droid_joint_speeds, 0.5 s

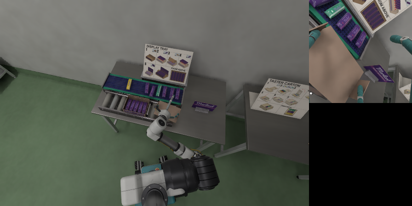R joints 6 18 -44 126 -40 -101 129, 504 -220 146, 70 -47 -54, -28 -88 39, 175, tips 0 -103 196, 70 41 200, -85 48 199. Torso joints 480. Base. Head -10 62. Camera 38 -18 1111, 46 -8 -88, -17 -99 0

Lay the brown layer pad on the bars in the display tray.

[0.29, -0.36, -0.21, -0.43, -0.04, 0.06, 0.03, 0.00, 0.000, 0.000, 0.000, 0.000, 0.000, 0.000, 0.000, 0.000, 0.000, -0.001, 0.000, 0.000, 0.000, 0.00, 0.00]
